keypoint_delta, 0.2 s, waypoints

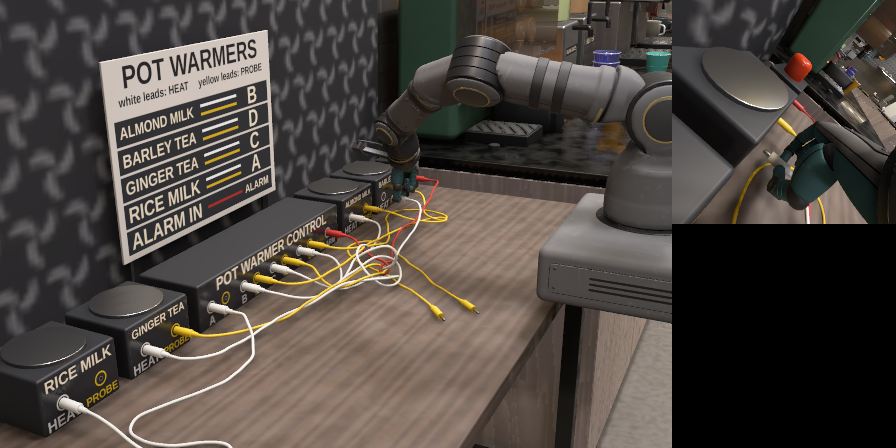R 122 513 1588, -11 99 6, 47 0 88, 1, tips 15 28 90, 15 47 92, 6 37 53. Base. Camera 1358, -1 33 94, 100 2 0

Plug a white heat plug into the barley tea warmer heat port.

R488500506502500504497500496t502516491i504485489m500500501 B500501500
